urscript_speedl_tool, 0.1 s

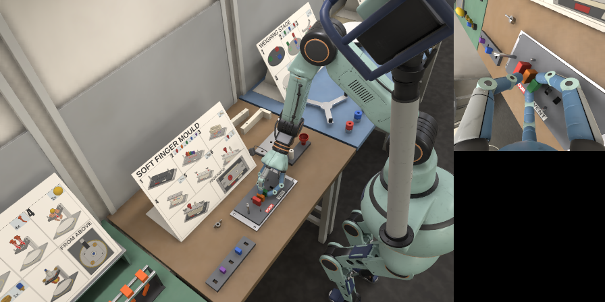R 2 1092 815, -44 70 -56, 45 71 54, 27, tips 0 -21 146, 18 11 146, -19 11 147. Base. Camera 1146, -9 73 68, 99 12 0

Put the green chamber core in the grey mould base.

speedl(in_tool([0.001, 0.007, 0.008, 0.00, 0.00, 0.00]), a=5)
rq_move(234)
set_thumb([0.000, -0.023, 0.002])
set_index([0.022, 0.010, 0.006])
set_middle([-0.020, 0.016, -0.003])
set_base([0.000, 0.000, 0.00])
